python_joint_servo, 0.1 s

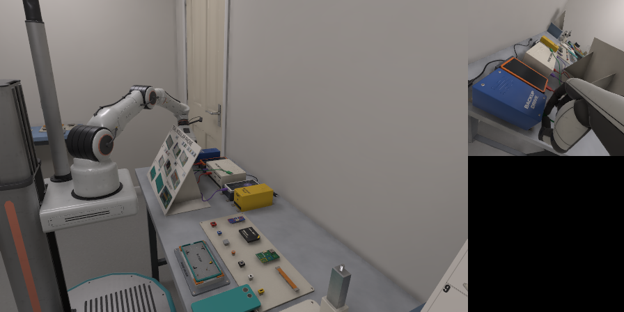R joints -49 65 49 -64 122 106, 545 413 32, 1 -3 -100, -10 -99 3, 0, tips 23 55 154, 27 82 157, 9 64 89, -14 61 80, -31 60 73. Torso joints 490. Base. Camera 96 -1028 590, 42 84 -33, 90 -44 4
arm.servo_j([-0.864, 1.126, 0.852, -1.120, 2.138, 1.849])
arm.gripper.move(0.000)
arm.move_thumb(0.023, 0.055, 0.154)
arm.move_index(0.027, 0.082, 0.157)
arm.move_middle(0.009, 0.064, 0.089)
arm.move_ring(-0.014, 0.061, 0.080)
arm.move_little(-0.031, 0.060, 0.073)
torso.move(0.490)
base.move(0.000, 0.000, 0.000)

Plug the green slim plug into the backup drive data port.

arm.servo_j([-0.858, 1.156, 0.796, -1.152, 2.180, 1.818])
arm.move_thumb(0.027, 0.076, 0.142)
arm.move_index(0.030, 0.058, 0.142)
arm.move_ring(-0.015, 0.062, 0.079)
arm.move_little(-0.030, 0.059, 0.072)
